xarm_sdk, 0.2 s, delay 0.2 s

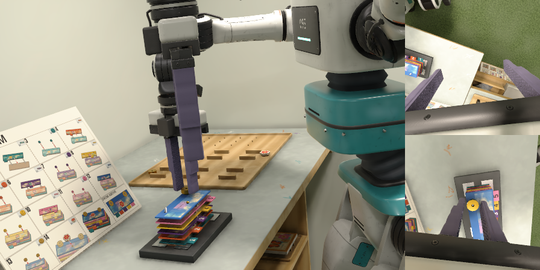R 439 30 97, 0 0 -100, -71 71 0, 33. L 426 397 290, 0 0 -100, 0 100 0, 128. Base. Camera 447 1102 462, -5 -97 -23, -99 8 -11
right.set_servo_cartesian([438.5, 30.0, 97.2, -180.0, 0.0, -135.1])
right.set_gripper_position(217)
left.set_servo_cartesian([426.5, 397.1, 290.2, 180.0, 0.0, -180.0])
left.set_gripper_position(850)
base.move(0.0, 0.0, 0.0)

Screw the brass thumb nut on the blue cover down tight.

right.set_servo_cartesian([438.5, 30.1, 97.1, -180.0, 0.0, -162.9])
right.set_gripper_position(124)
left.set_servo_cartesian([426.4, 397.1, 290.1, 180.0, 0.0, -180.0])
base.move(-0.2, 0.0, 0.0)
